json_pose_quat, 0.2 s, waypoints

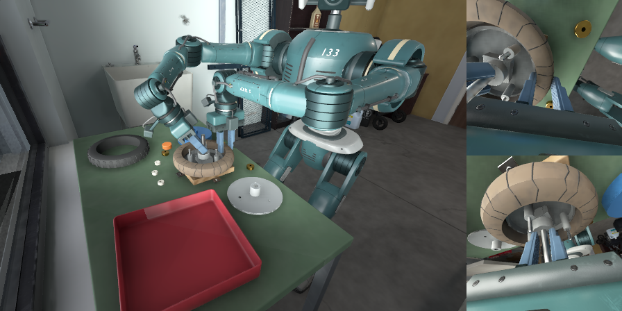R 453 -101 74, -55 21 -81, -37 -93 1, 19. L 368 -92 49, 1 2 -100, -100 10 -1, 27. Base. Camera 781 415 412, -57 -64 -52, -76 65 3
{"right": {"position": [0.453, -0.101, 0.074], "rotation": [0.053, -0.935, 0.179, 0.302], "gripper": 0.019}, "left": {"position": [0.368, -0.092, 0.049], "rotation": [0.010, -0.672, 0.741, 0.005], "gripper": 0.027}, "base": [0.000, 0.000, 0.000]}

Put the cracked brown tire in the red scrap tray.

{"left": {"gripper": 0.020}}
